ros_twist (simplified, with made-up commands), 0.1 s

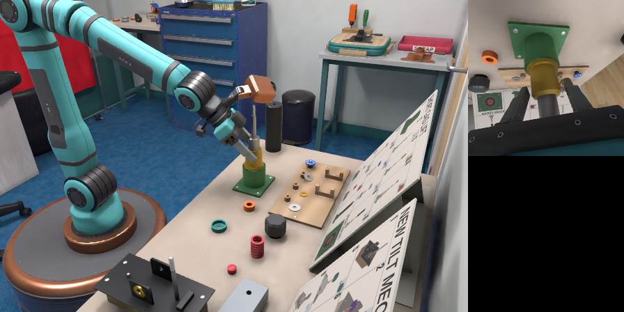R 650 -85 109, 66 2 -75, -3 100 0, 60. Camera 781 -970 606, -18 85 -50, 98 19 -3

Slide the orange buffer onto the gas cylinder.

twist: {linear: {x: -0.018, y: -0.003, z: 0.036}, angular: {x: 0.00, y: 0.00, z: 0.00}}
gripper: {position: 0.060}
